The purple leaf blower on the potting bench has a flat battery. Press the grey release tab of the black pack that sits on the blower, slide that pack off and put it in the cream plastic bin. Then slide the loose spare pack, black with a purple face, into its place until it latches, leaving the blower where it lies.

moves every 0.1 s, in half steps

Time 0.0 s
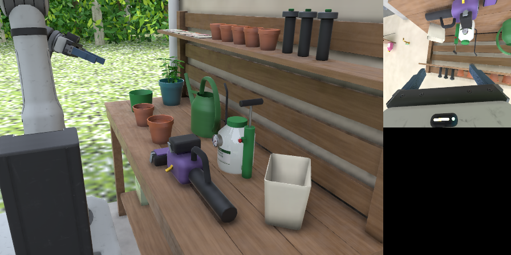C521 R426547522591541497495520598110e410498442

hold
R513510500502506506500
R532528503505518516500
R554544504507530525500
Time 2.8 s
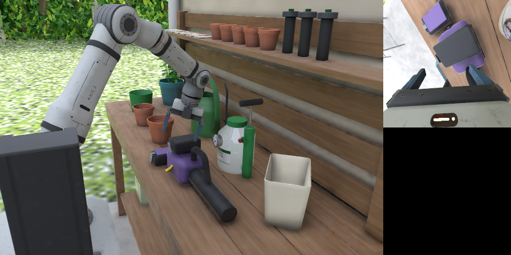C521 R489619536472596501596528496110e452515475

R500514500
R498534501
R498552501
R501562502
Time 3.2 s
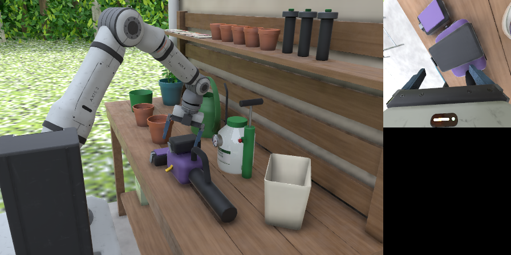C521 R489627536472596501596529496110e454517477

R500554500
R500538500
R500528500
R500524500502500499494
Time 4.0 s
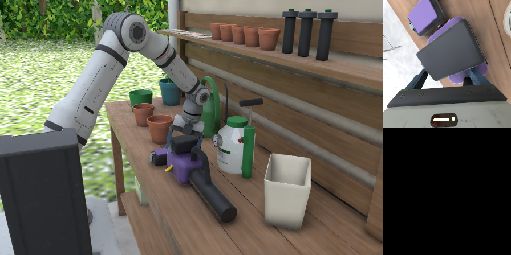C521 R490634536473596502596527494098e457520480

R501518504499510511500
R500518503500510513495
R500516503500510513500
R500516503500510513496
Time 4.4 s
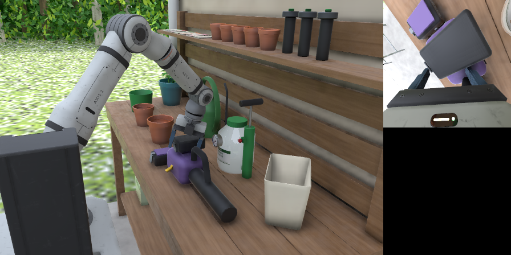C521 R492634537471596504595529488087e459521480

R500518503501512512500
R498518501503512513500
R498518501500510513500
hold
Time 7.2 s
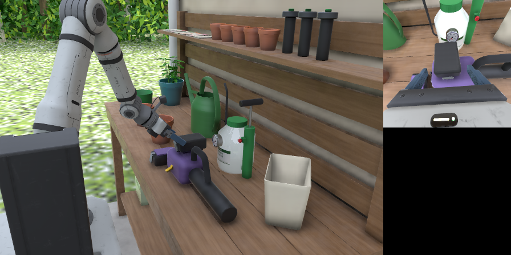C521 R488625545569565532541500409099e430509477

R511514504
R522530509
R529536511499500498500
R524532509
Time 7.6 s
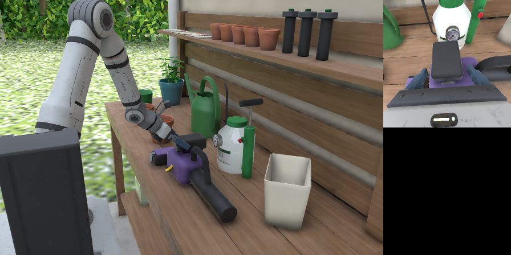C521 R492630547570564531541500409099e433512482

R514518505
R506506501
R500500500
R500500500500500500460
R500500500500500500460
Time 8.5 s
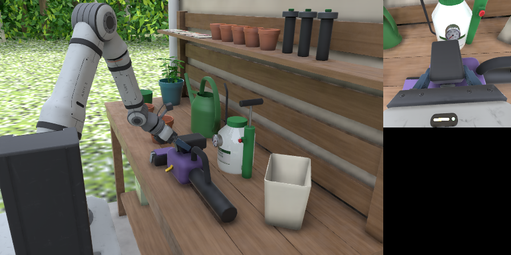C521 R494632547570564531541500409075e435514484

R500500500500500500490
R500500500500500500490
R500500500500500500490
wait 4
R507482502501496502500
R517462502500492503500
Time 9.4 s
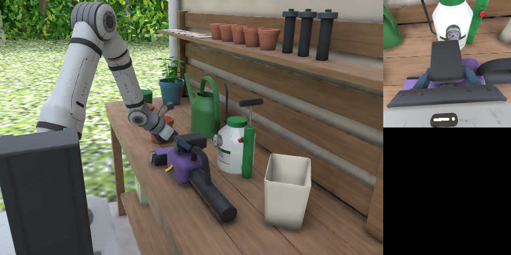C521 R494630548568565532543500410075e435514483

R523428490501484504500
R522402473500476507500
R525394451499472506500
R533404434498474504500
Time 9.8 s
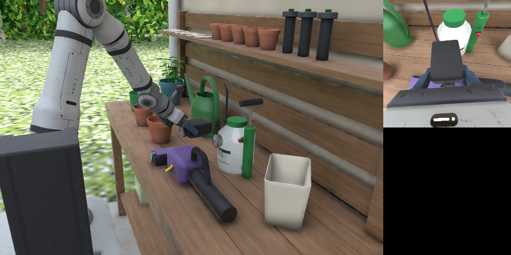C521 R499614542559569542556502417075e433504464

R546424422498478504500
R558442415497482502500
R565458410497486500500
R567468413497490500500
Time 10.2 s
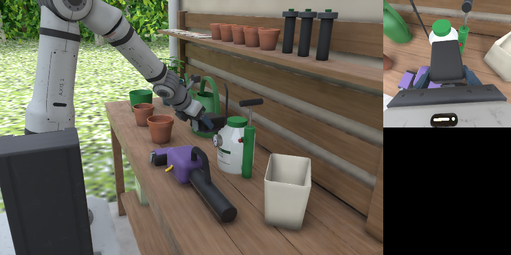C521 R511602525550572548568502427075e430499447

R570476414498490501500
R576482412498490501500
R580488411498490501500
R581496412498490501500
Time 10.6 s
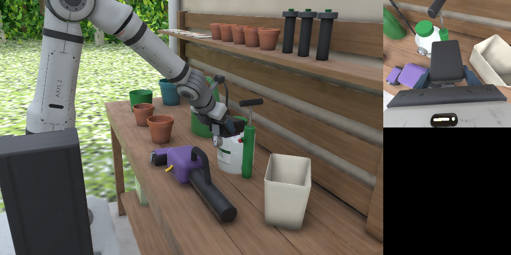C521 R528599504543575551575502433075e434499442

R583502414500488500500
R587508416502486499500
R589512419503482498500
R590516423506480498500
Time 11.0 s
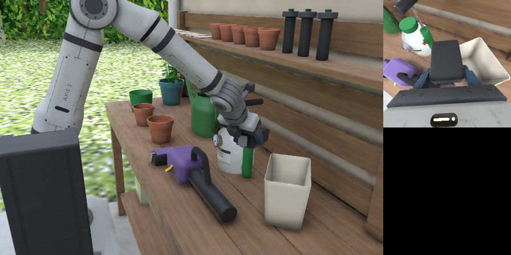C521 R547602486536574557582503444075e449503440

R591522428506476495500
R592526432508474494500
R595532440510468490500
R593534447510466487500
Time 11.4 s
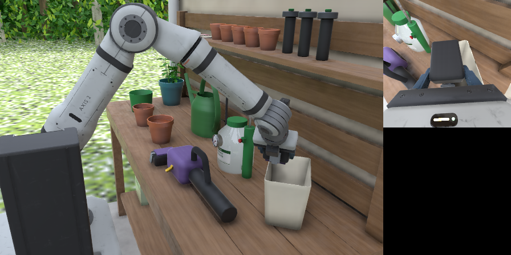C521 R567609473525570568593502464075e471514434

R563524464507476490500
R525508486
R500494500502500496500
hold
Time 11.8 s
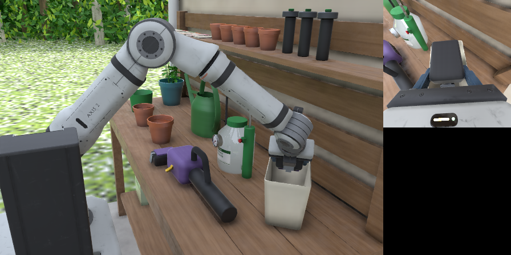C521 R572612470522567570596499470075e481522430

hold
R500514507492498506500
R501532517480496513500
R504550522467498516500
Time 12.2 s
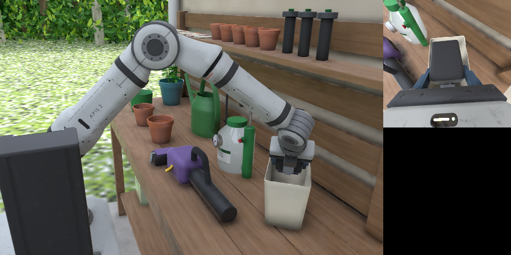C521 R573617472516576563596502472075e482523433

R503558520459500516500
R503562518455502514500
R505564514454504510500
R509566511459504506500
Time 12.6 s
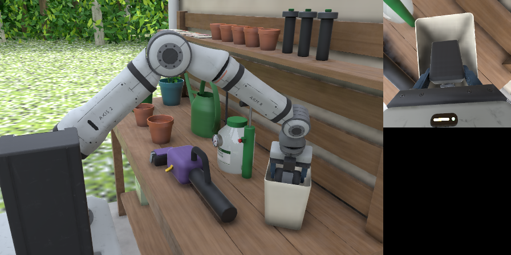C521 R574631475509594533595501469075e487529442

R506562508465502507500
R502558506473500508500
R502552506479500506500
R500540503488500504500
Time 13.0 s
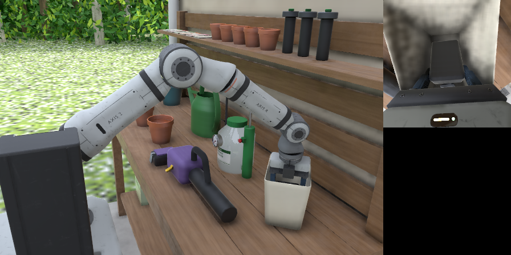C521 R575643476505599516595500469075e493537450

R498530501494500502510
R499514498500500500505
hold
R500496500
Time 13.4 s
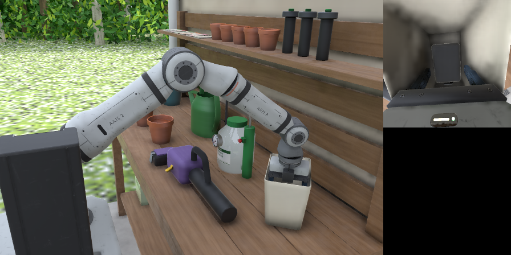C521 R575647477504599513595500469084e495540451

hold
R498502501
hold
hold
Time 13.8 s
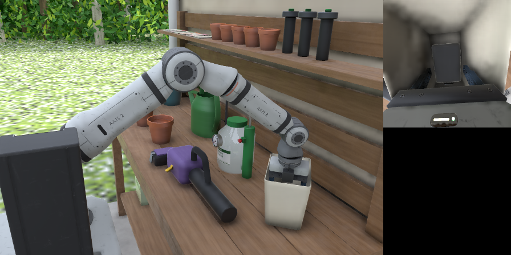C521 R575647477504599514595500469080e495540451

R500500500
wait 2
R500472497508500497500
R499442496520500493500
R496414491533500490500
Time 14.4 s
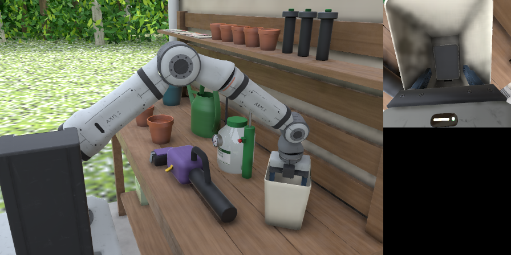C521 R575639476508597523595500469080e492536448

R494404492541500488500
R496406491549500485500
R492416493548498484500
R477426503533492484500
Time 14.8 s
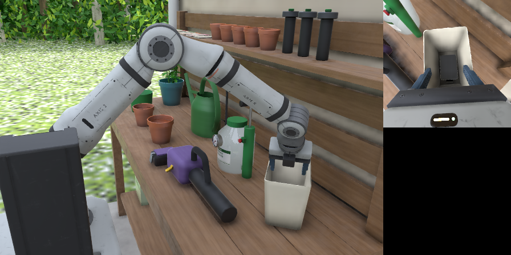C521 R573620474517583553595500470080e484525438

R456434518514484489500
R434446535488476494500
R417458549468470497500
R407466556459466496500
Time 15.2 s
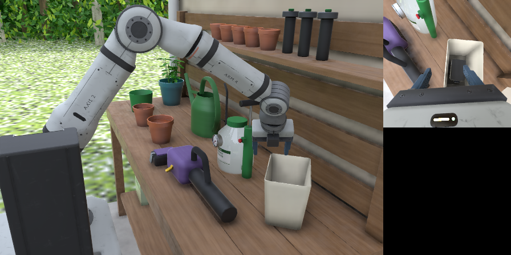C521 R559609482512588546599493488080e472515440

R403472557457466493503
R403476557457466490500
R401480558460466490505
R402486560463464488500
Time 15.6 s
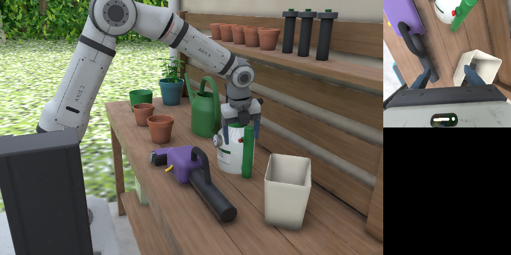C521 R538605494511597520598486517085e456507448

R402494560465462487500
R403498561467460487500
R405504563469460486505
R405510563472460483500
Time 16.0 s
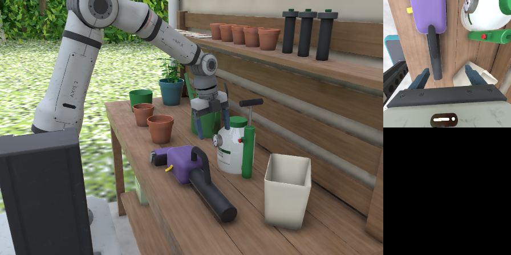C521 R520604506517598503588483544090e443504454

R406514565475458484503
R409520565475456484500
R413528567477456483500
R415534567478456481500
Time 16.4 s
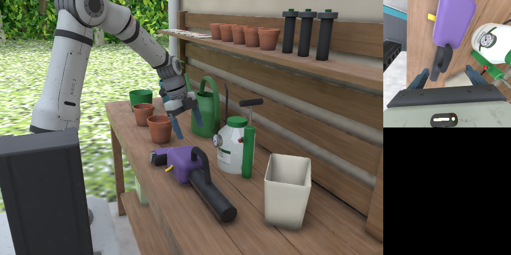C521 R498609521533594492564484575093e435503460

R418536568478454481505
R422542570480454480500
R429546572481454479500
R432552572483454478500
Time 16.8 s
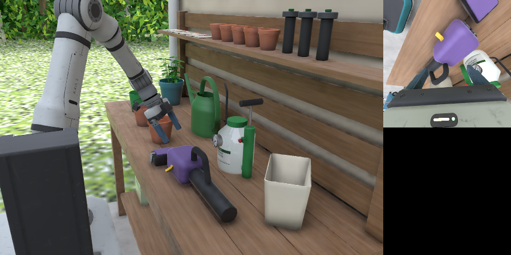C521 R482619536550586493532489594098e429506472

R438556573485454477503
R443560574487454477500
R450564576489454476500
R456568577493454475500
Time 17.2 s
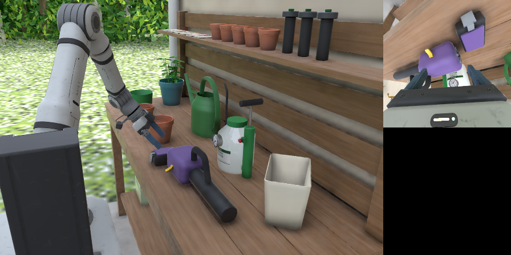C521 R470632552566575505498496600101e423514488

R461572580496452475500
R469576582499450478500
R477574578501452482500
R488548550501470489500
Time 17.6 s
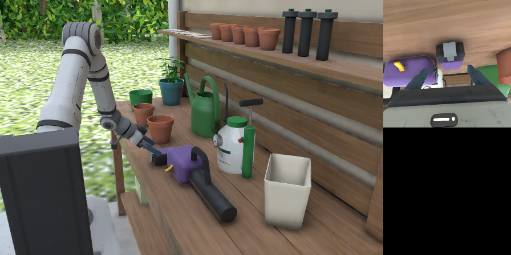C521 R464646567571566525467500594101e419527504

R496518518
hold
hold
hold
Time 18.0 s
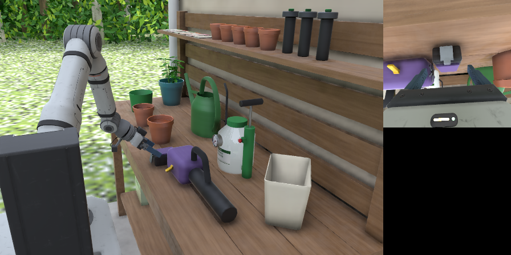C521 R463648569571564529463500593101e419529506

hold
R502498499
hold
R503498500
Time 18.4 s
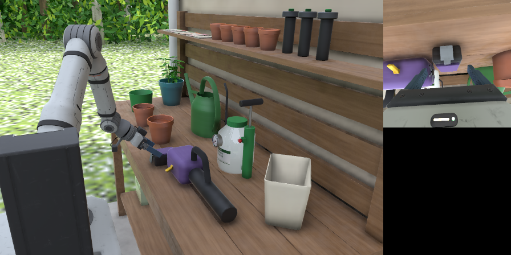C521 R463648569571565529463500593101e419529505

hold
hold
hold
R511518504
R524534509
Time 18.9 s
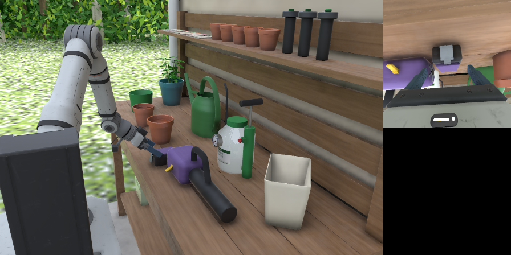C521 R464649569571564529463500593101e419530506

R531544511
R530540512
R526536511
R522528509
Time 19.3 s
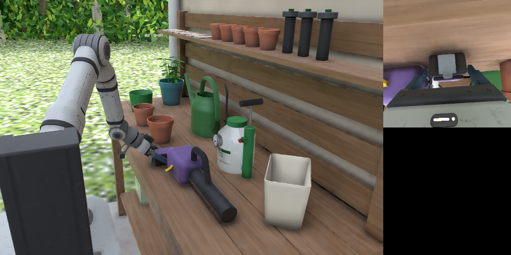C521 R470658572571565528463500593101e424537512

R514518505
hold
hold
R500498500500500500460
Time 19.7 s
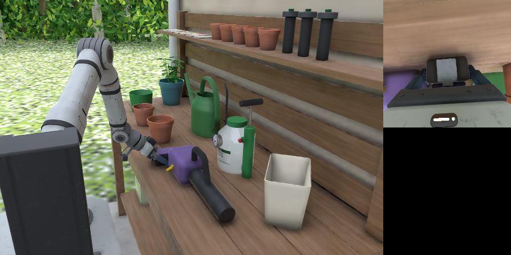C521 R472660573571565528463500593101e425539513

R500498500500500500460
R500500500500498500460
R500500500500498500460
R502500499500500500460
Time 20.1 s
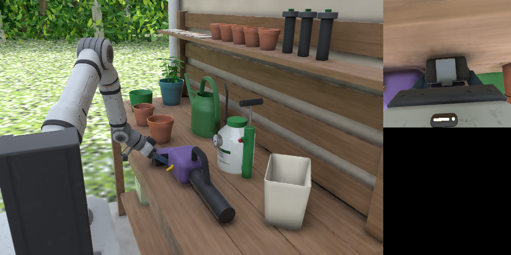C521 R472660573571565529462500593075e425539513

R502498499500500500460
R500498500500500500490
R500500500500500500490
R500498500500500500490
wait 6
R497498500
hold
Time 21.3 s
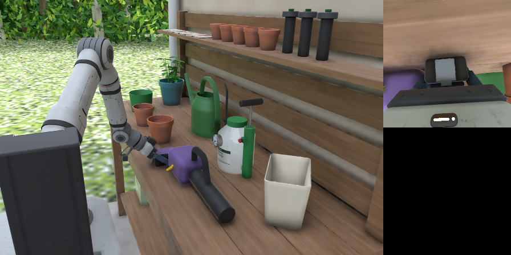C521 R472660573571565529462500593075e425539513

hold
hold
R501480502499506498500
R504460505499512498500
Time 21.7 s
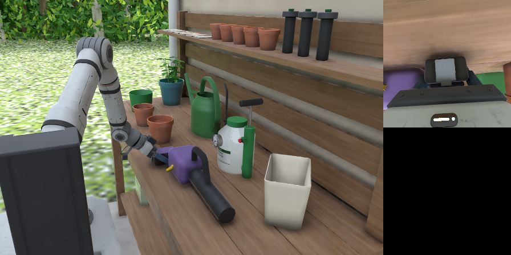C521 R472658573572565526465501594075e424539513

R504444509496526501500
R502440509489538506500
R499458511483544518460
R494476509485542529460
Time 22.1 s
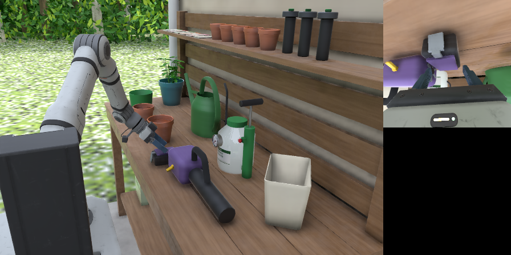C521 R472648575570572502490507599077e423536511

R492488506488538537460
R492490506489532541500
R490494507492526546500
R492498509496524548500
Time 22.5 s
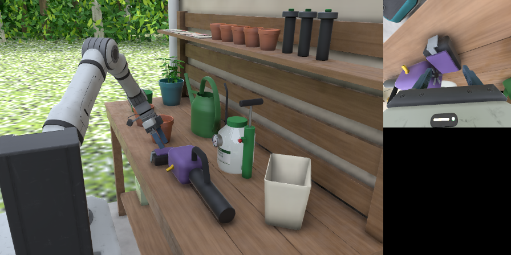C521 R470646577543588483509514599077e429539512

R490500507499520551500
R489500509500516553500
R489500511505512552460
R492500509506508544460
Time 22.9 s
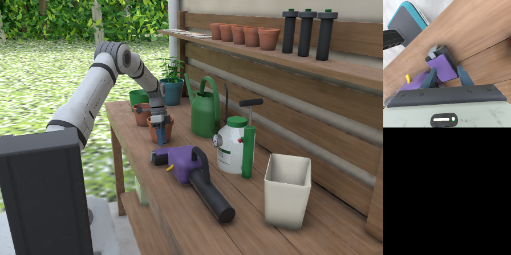C521 R468646579507598481514518597048e439542512

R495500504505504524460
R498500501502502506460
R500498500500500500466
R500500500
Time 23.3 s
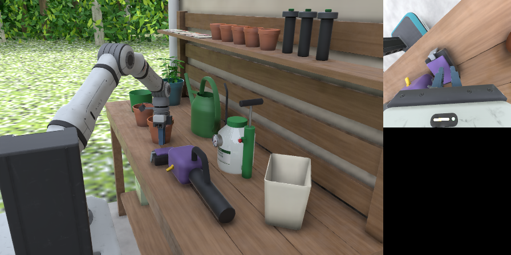C521 R468646580500598482514518597012e441543512

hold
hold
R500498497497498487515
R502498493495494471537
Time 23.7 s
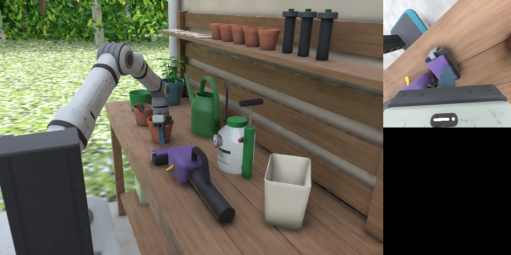C521 R468646579507598481514518597000e440543512

R500498490496490458500
R499496488496488452540
R499494488499484450540
R499494488504480449540
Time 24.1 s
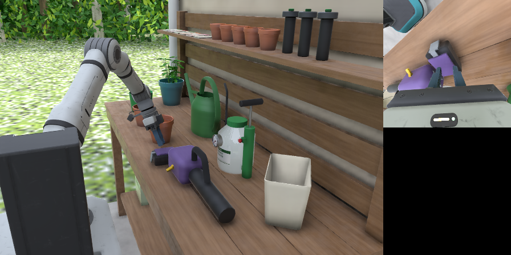C521 R468645577541589483509515598032e431539512

R495494486506476452540
R493494488509472456540
R492496486512468460540
R488500484514464466535
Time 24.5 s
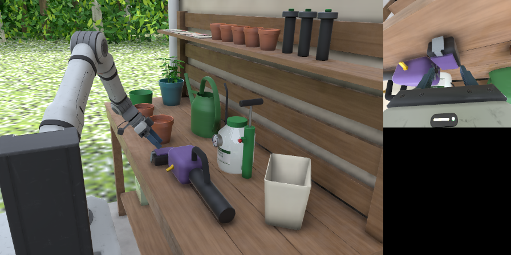C521 R467644574566575498495508600064e422534509

R485512481515458473500
R485522481515456481500
R490518487510470490500
hold
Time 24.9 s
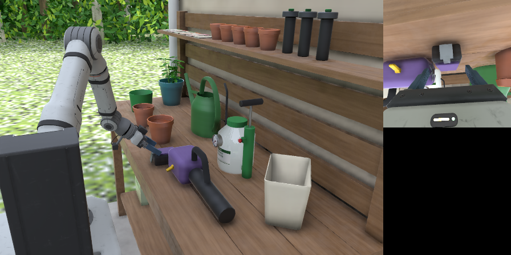C521 R464647571573564525467500595090e418531507

hold
hold
hold
hold
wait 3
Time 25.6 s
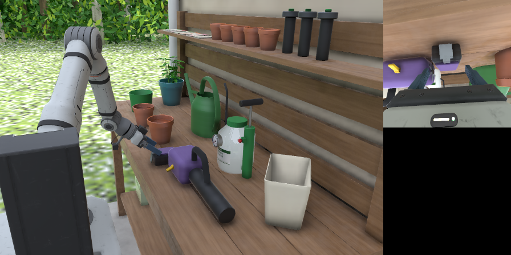C521 R464647571573564525468500595090e418531507

R512518503
R525536506
R530546510
R527542509
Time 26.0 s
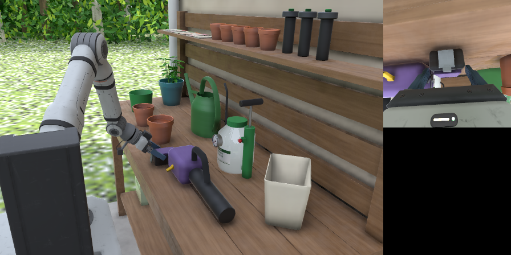C521 R469655572573564524468500595090e421535510

R525536506
R521532504
R512518503
R504506502
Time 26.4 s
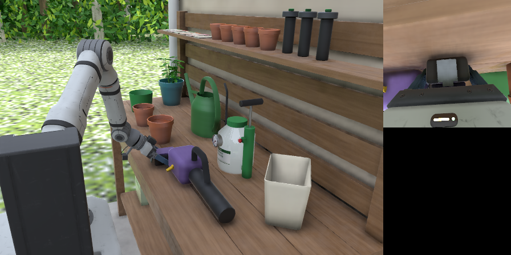C521 R472660573573564525468500595090e424540514

hold
R500500500500500500460
R500500500500500500460
R499498498500500500460
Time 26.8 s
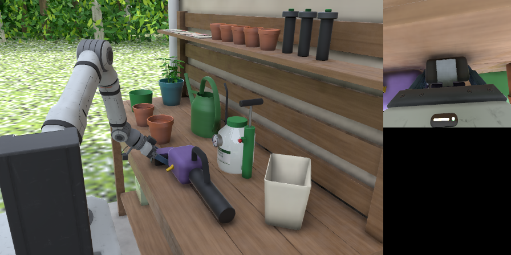C521 R472660573573564525468500595087e424541514

R499498498500500500460
R500500500500500500460
R502500499500500500490
R502500499500500500490
R502500499500500500490
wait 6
